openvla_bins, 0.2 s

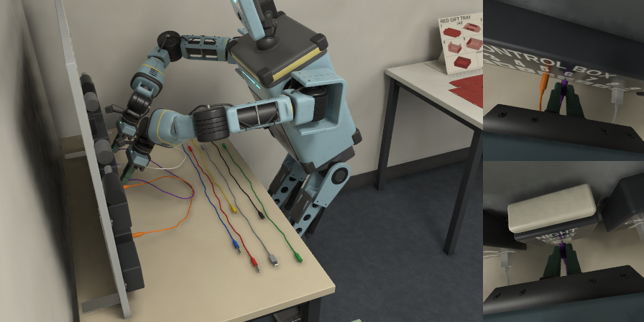R -489 -49 1842, -51 82 27, -35 -49 80, 12. L -407 62 1661, -51 81 28, -35 -49 80, 11. Base. Camera 1007, -3 -85 -53

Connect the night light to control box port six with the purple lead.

125 129 127 128 127 129 0 124 129 127 128 128 128 0 128 128 128
